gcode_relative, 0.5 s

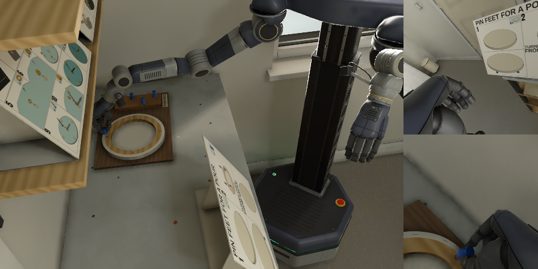R 555 -658 73, 2 0 -100, 78 -62 1, 1, tips 15 33 124, 16 55 125, 6 45 63, -10 42 56, -22 41 51. L 433 230 321, 0 0 -100, -100 0 0, 45, tips 15 -17 124, 21 -77 125, 4 -77 125, -13 -77 121, -27 -79 109. Base. Camera 1242 324 1088, -58 -43 -69, -55 83 -5

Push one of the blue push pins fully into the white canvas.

T1 G91 G1 X-0.2 Y0.0 Z-18.5 A0.3 B-0.6 C0.0 S0.0
T2 G91 G1 X0.0 Y0.0 Z0.0 A0.0 B0.0 C0.0 S44.7
